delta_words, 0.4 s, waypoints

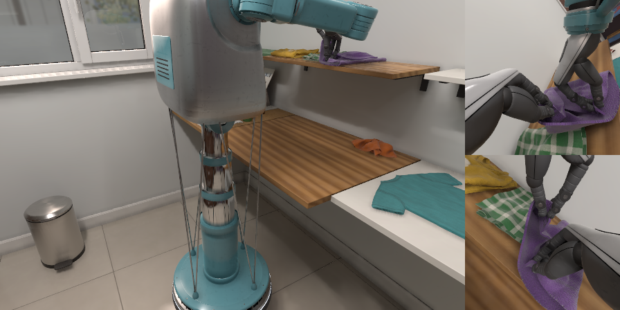R 405 142 1303, -9 99 15, 79 -2 61, 1, tips 15 38 125, 21 54 126, 5 53 125. L 420 72 1372, 35 93 -15, -86 38 35, 0, tips 17 -38 125, 22 -52 126, 3 -48 125. Base. Camera 1328, -1 41 91, 100 2 0

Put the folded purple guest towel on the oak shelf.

R left 8 up 1 near 6 tipnear 4 tipleft 3 open 31t500486499i500515499m499516500 L right 0t503459477i497527486m502513492 B500500500
